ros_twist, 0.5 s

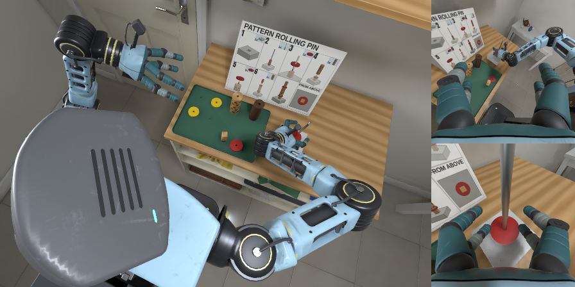R 532 -331 110, 67 -55 -50, -63 -78 0, 65, tips 19 -41 131, 19 41 131, -19 36 132, -19 -30 132. L 373 85 429, 30 -84 -44, -80 -48 36, 112, tips 19 66 131, 19 -66 131, -19 -66 131, -19 66 131. Base. Camera 98 -128 894, 31 9 -95, 41 -91 4

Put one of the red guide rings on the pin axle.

right_twist: {linear: {x: -0.025, y: 0.021, z: 0.023}, angular: {x: 0.00, y: 0.00, z: 0.00}}
right_gripper: {position: 0.067}
right_thumb: {thumb_x: 0.000, thumb_y: -0.002, thumb_z: 0.000}
right_index: {index_x: 0.000, index_y: 0.003, index_z: 0.000}
right_middle: {middle_x: 0.000, middle_y: 0.027, middle_z: 0.002}
right_ring: {ring_x: 0.000, ring_y: -0.027, ring_z: 0.004}
left_twist: {linear: {x: 0.000, y: 0.000, z: 0.000}, angular: {x: 0.00, y: 0.00, z: 0.00}}
left_gripper: {position: 0.112}
left_thumb: {thumb_x: 0.000, thumb_y: 0.000, thumb_z: 0.000}
left_index: {index_x: 0.000, index_y: 0.000, index_z: 0.000}
left_middle: {middle_x: 0.000, middle_y: 0.000, middle_z: 0.000}
left_ring: {ring_x: 0.000, ring_y: 0.000, ring_z: 0.000}
cmd_vel: {linear: {x: 0.000, y: 0.000}, angular: {z: 0.000}}
